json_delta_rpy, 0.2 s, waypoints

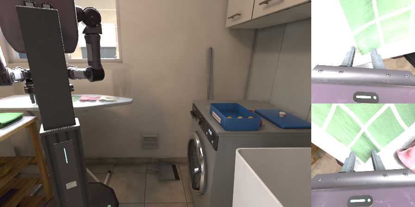R 385 -46 52, 1 0 -100, 33 -94 0, 38. L 478 156 51, 0 0 -100, -78 -63 0, 38. Base. Camera -974 -40 407, 83 -47 -30, -49 -87 0

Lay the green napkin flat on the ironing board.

{"right": {"position": {"x": 7.6, "y": -5.0, "z": 22.2}, "rotation": {"roll": -0.6, "pitch": -1.9, "yaw": 3.8}}, "left": {"position": {"x": 7.6, "y": -3.6, "z": 22.6}, "rotation": {"roll": 1.0, "pitch": -1.6, "yaw": -5.3}}, "base": {"forward": 0.0, "left": -0.2, "turn_left": 0.0}}
